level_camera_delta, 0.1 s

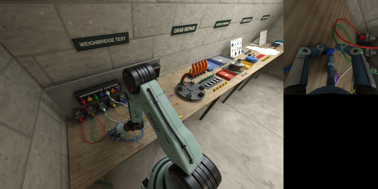R -228 697 305, -81 58 -6, -35 -41 84, 26, tips 0 -20 146, 19 11 147, -18 11 146. Base. Camera 1567, 0 69 72, 100 0 0

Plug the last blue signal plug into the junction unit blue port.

R496505502500500500503t500496501i501500500m499500501
